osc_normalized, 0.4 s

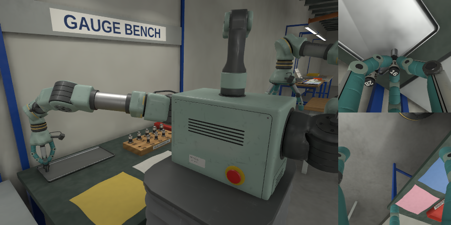R 453 -21 1181, 0 0 -100, 0 100 0, 142, tips 0 -82 147, 71 41 147, -71 41 147. L -230 752 923, 1 0 -100, -27 -96 0, 9, tips 0 12 145, 11 -6 146, -12 -7 146. Base. Camera -482 -213 1372, 73 63 -26, 65 -76 0

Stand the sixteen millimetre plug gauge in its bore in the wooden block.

[0.000, 0.000, 0.000, 0.000, 0.000, 0.000, -1.00, 0.000, 0.000, 0.000, 0.000, 0.000, 0.000, 0.000, 0.000, 0.000, -0.002, -0.001, 0.323, 0.000, 0.000, 0.000, 0.83, 0.000, 0.000, 0.000, 0.000, 0.000, 0.000, 0.000, 0.000, 0.000, 0.000, 0.000, 0.000]
